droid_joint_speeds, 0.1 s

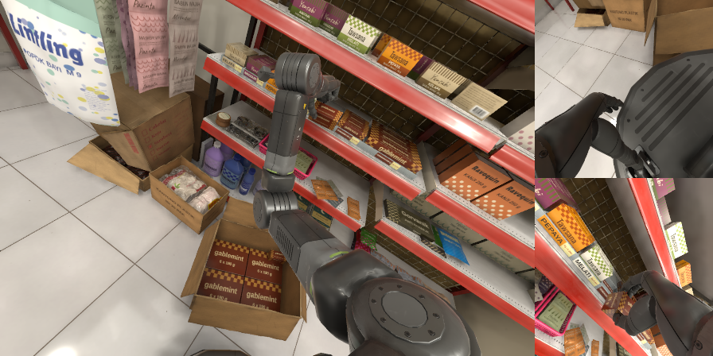R joints 74 26 17 104 -53 -99 0, 503 -621 828, -24 -58 -78, 33 -81 49, 33, tips 16 24 124, 24 72 125, 5 72 124, -10 43 56, -22 42 51. L joints -26 14 -14 122 9 -47 2, 170 131 304, -35 -13 -93, -91 28 31, 96, tips 15 12 123, 21 -106 124, 4 -106 125, -13 -107 122, -28 -104 102. Torso joints 26. Base. Head -48 29. Camera 288 -69 1048, 30 -65 -70, -66 -67 34

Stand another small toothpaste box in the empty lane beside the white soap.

[0.08, 0.04, -0.01, -0.14, -0.01, 0.06, 0.07, 0.81, 0.000, 0.000, 0.000, 0.000, 0.000, 0.000, 0.000, 0.000, 0.000, 0.000, 0.000, 0.000, 0.000, 0.000, 0.000, 0.00, 0.00, 0.00, 0.00, 0.00, 0.00, 0.00, 0.00, 0.000, 0.000, 0.000, 0.000, 0.000, 0.000, 0.000, 0.000, 0.000, 0.000, 0.000, 0.000, 0.000, 0.000, 0.000, 0.000, 0.000, 0.000, 0.00, 0.00, 0.00]
